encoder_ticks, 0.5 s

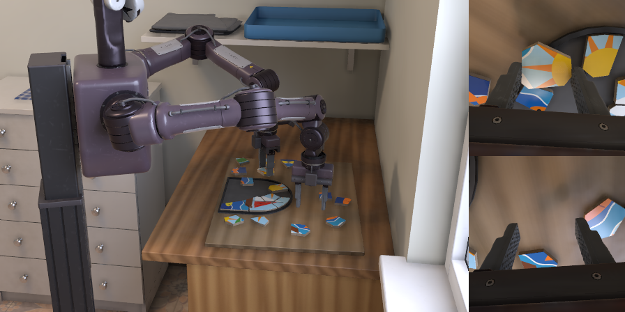R joints 102 21 -115 74 -72 16 -101, 571 -136 61, 0 0 -100, 90 -44 0, 60. L joints 104 27 -114 92 -72 12 -20, 512 123 64, 0 0 -100, 11 -99 0, 54. Torso joints 670. Base. Camera 11 -1620 883, 20 90 -39, 97 -22 0
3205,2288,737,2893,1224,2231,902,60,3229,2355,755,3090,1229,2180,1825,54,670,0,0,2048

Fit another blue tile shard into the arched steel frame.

3154,2218,714,2636,1209,2282,977,60,3233,2279,763,3104,1237,2184,2509,41,670,0,0,2048
